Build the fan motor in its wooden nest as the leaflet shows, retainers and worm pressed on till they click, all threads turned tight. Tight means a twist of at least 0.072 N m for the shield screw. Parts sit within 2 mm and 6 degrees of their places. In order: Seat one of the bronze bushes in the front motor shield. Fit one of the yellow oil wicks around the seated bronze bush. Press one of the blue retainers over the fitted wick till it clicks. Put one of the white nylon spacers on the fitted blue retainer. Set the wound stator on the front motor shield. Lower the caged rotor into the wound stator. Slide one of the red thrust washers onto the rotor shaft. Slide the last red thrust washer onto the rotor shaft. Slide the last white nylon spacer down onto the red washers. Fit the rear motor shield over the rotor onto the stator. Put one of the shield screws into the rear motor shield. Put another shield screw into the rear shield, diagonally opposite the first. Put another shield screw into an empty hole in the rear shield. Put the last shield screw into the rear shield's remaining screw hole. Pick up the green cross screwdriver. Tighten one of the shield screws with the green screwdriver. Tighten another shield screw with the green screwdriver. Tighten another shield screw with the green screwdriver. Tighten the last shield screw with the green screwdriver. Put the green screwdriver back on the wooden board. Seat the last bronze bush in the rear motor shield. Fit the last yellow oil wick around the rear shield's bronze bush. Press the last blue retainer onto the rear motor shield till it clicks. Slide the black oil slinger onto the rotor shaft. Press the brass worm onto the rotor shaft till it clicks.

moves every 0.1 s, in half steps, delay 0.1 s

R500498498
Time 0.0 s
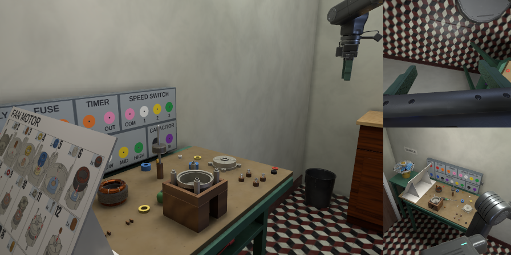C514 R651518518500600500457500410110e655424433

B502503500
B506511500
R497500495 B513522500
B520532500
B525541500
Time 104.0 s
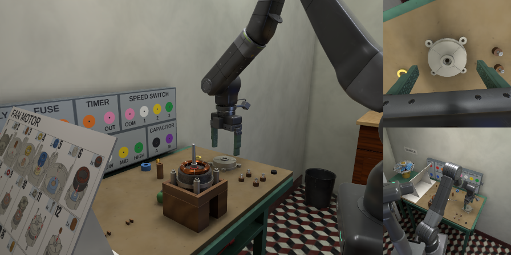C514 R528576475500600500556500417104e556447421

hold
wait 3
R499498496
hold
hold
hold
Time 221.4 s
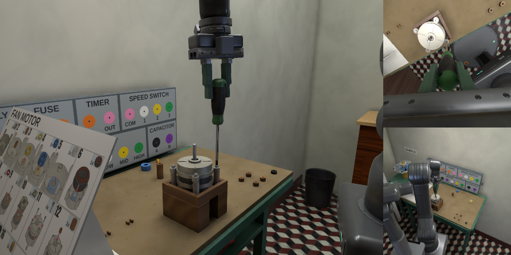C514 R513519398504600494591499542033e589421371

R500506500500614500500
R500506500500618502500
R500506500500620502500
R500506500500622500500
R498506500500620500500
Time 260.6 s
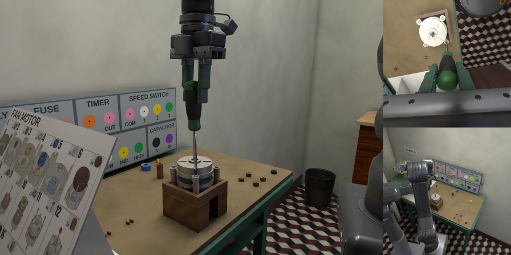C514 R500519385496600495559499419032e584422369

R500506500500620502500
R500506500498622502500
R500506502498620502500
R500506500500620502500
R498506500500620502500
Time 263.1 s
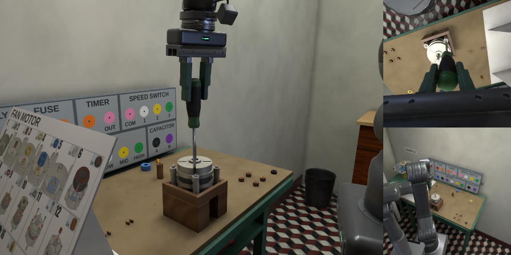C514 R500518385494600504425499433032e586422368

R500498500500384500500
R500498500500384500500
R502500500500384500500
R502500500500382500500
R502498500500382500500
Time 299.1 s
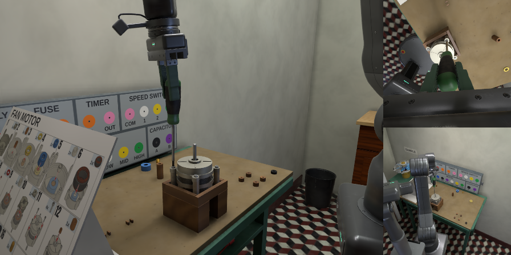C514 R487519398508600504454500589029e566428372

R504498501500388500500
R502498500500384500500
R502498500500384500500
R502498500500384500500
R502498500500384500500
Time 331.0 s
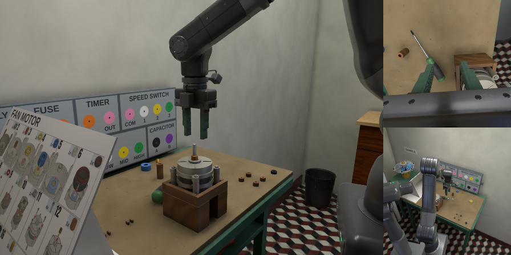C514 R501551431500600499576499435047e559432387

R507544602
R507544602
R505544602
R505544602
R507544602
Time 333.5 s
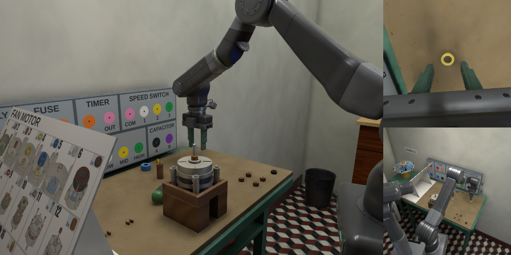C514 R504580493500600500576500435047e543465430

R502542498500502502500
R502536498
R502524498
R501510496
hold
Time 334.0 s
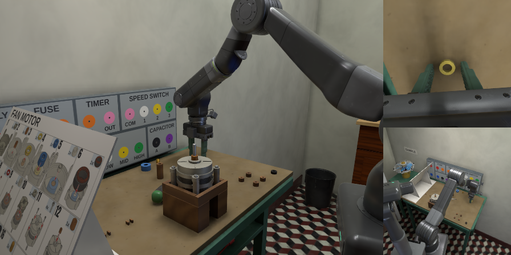C514 R504589493499600500575500434047e541470433

R500498498
R500498498500500500460
R500498498500500500460
R500498498500500500460
R502498498500500500460
hold
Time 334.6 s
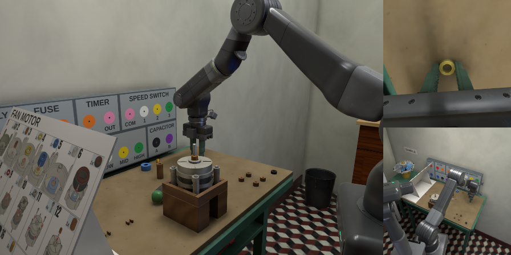C514 R504589493499600500575500434028e540470433

hold
R500498498
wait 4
R501480496
R501462490
R500450470
R497446445
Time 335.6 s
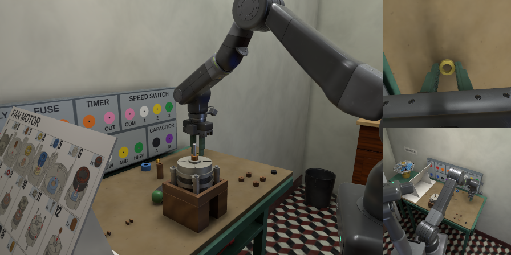C514 R504585492499600500575500434028e541467432

R496444421
R498448407
R497450399
R496450397500500498500
R496450397
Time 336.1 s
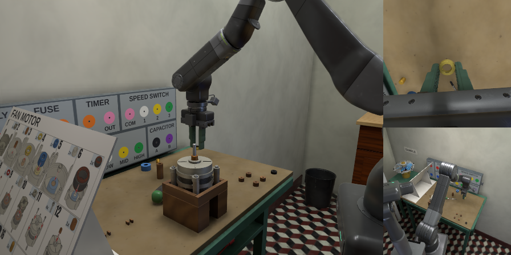C514 R503571469499600500575501434028e545452417

R497450399
R497450399
R497450399
R497450399
R497450401
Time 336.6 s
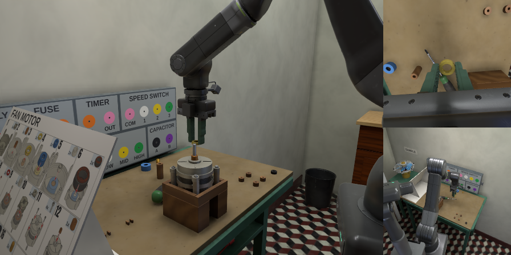C514 R502558442500600501575500434028e552438398

R497450399
R497450399
R497450399
R497452401
R497454405
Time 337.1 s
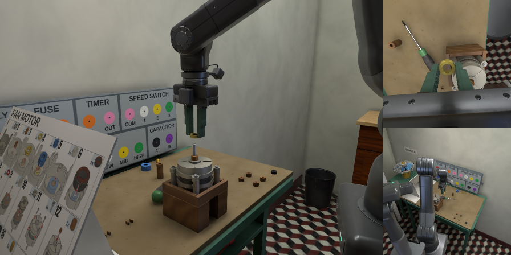C514 R501545415500600501575500434028e563429381

R497460413
R499470435
R499482460
R500490482
R501496494
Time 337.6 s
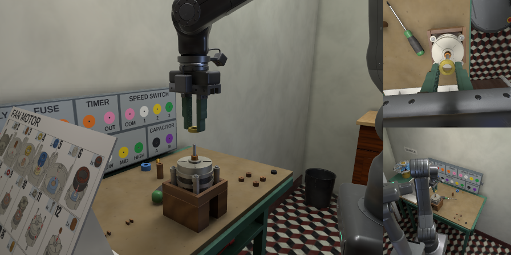C514 R500537398500600500575500434028e571426372

hold
hold
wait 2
R504500503
hold
hold
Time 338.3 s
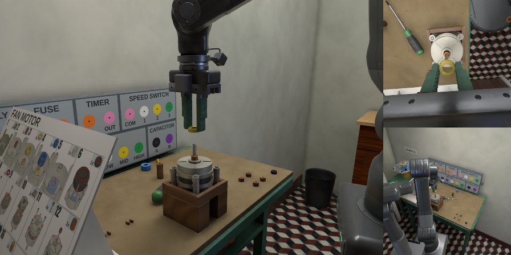C514 R500537398500600500575500434028e571425372

hold
R502512500
R500526502500498500500
R500532502
R502530500
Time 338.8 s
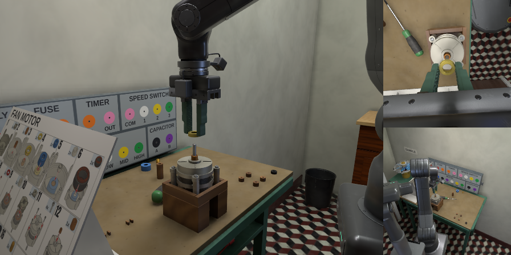C514 R500540398500600500576500434028e570426373

R502526498
R502518500
R502508500
hold
hold
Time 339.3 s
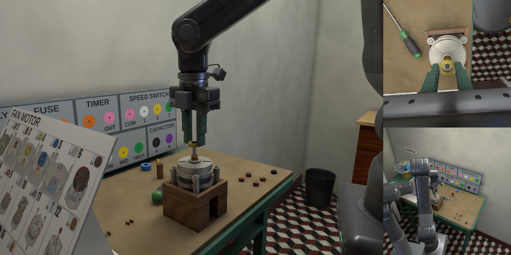C514 R500546398500600500576500434028e566427373

hold
R502510500
R502522500
R502532500
R502534500
R502526500
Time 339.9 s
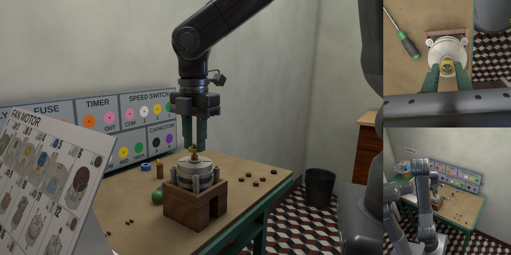C514 R500550398501600500576500434028e563428373

R502518500
hold
hold
R502502500500500502510
hold
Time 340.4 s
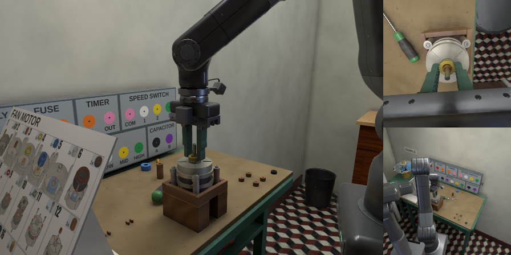C514 R500554398500600500576500434028e560430374

hold
hold
hold
hold
R502480498
R502462498
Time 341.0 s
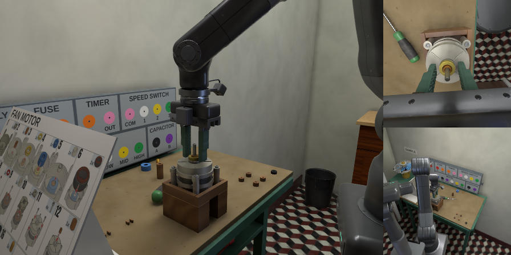C514 R500554398500600500576500434038e560430374

R502440500
R499432506500502500500
R489442519500510500500
R479462536500520500516
R469482552500528502500
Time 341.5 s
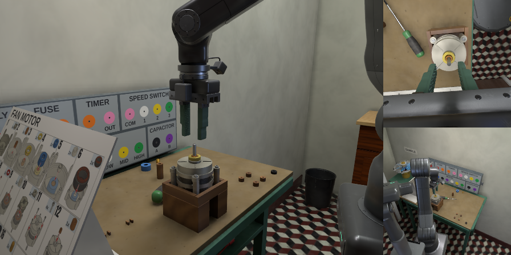C514 R499540400499600500573501432038e569426373

R461494565499534504500
R458498571499538504500
R458500573499538504500
R458498571499538504500
R458498571501538504500
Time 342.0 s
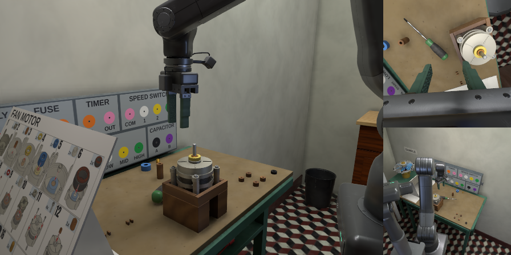C514 R488538417497600500549501413054e560430380

R458496571501538504500
R458496571499538506500
R458496571499538506500
R460498569499538504500
R459498569501538504500
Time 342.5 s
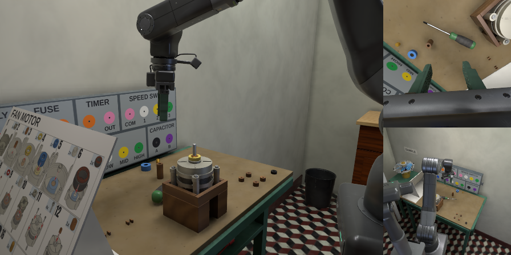C514 R477537436493600501515502401054e550437390

R458498571501538504500
R458496571499538504500
R460498569499538504500
R463504564499538504500
R466512558501536504500
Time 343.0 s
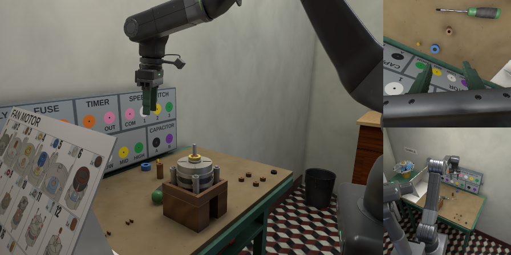C514 R465537455491600503480501402054e540448400

R471524549501530504500
R477536537499522504500
R484560526
R492584517
R497598508502500500500
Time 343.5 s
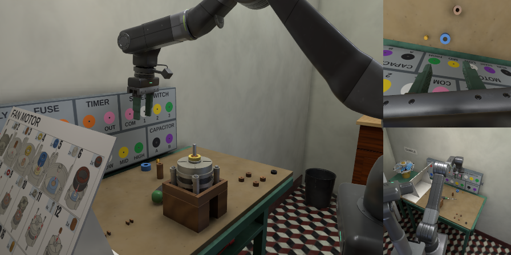C514 R458546467489599505457500410054e532459408

R500602502
R500598498
R502590498
R502566498
R502542498
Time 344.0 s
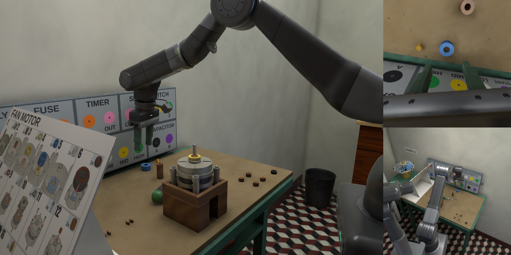C514 R457573469490599506457501410054e525470412

R502518498
hold
hold
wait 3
R500496498
hold
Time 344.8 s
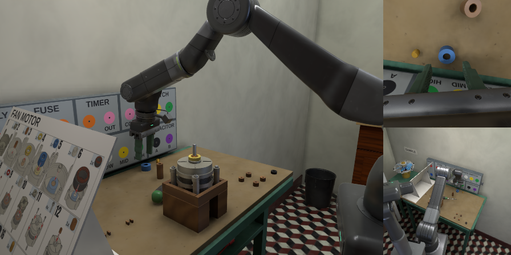C514 R457578469489599506457501410054e523472413

hold
hold
R502508498
R504520499498500502500
R504534499
R504540499
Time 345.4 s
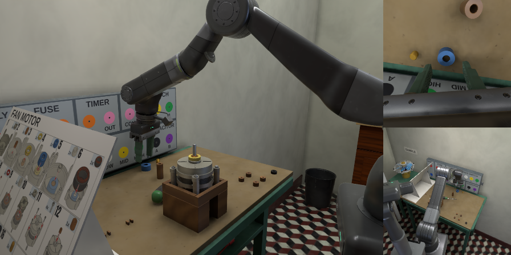C514 R457581468489599505457499410054e523473413

R502534498
R502522498
R502510498
hold
hold
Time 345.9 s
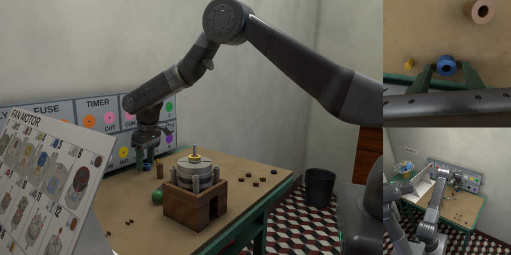C514 R458588468489599505457499410054e521477415

R502498498500502500460
R502498498500502500460
R502498500500500500460
hold
R500498498500500500460
R500498498500500500490
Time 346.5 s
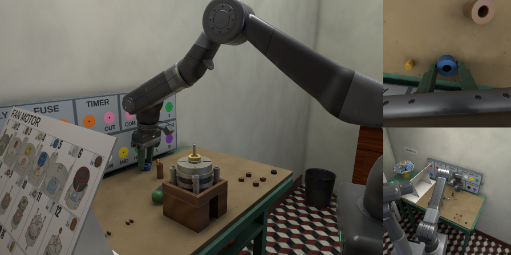C514 R458588468489599505457499410034e521477415

R502498498500500500490
R502498500500500500490
hold
hold
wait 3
R502482498
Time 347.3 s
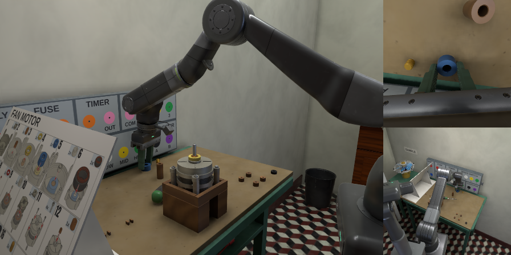C514 R458588468489599504457499410034e521477415

R502462498
R502436498
R502416498
R500400498
R502396498
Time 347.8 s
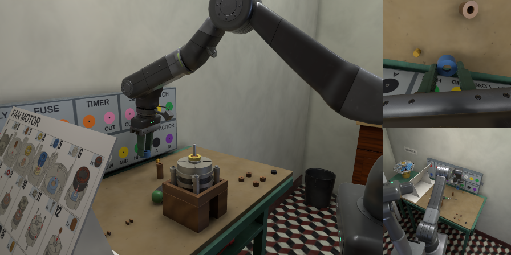C514 R458573468489599505457499410034e525470413

R502394498
R502394498
R508398489
R515408476
R528428453
